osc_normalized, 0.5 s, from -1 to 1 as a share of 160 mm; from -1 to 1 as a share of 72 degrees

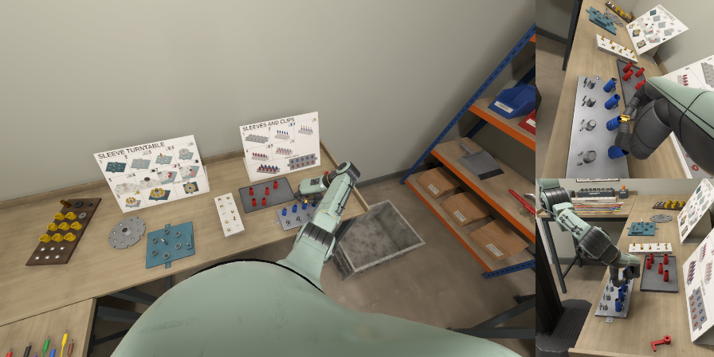R 533 -345 57, 1 1 -100, 52 85 1, 2, tips 22 40 129, 24 69 130, 8 53 84, -13 49 74. Base. Head -17 52. Camera 102 -22 884, 59 -18 -79, -29 -96 0

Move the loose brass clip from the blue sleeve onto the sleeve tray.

[-0.003, 0.005, 0.114, 0.000, 0.000, 0.000, 1.00, 0.000, 0.000, 0.000, 0.000, 0.000, 0.000, 0.000, 0.000, 0.000, 0.000, 0.000, 0.000, 0.000, 0.000, 0.000, 0.000, 0.000]
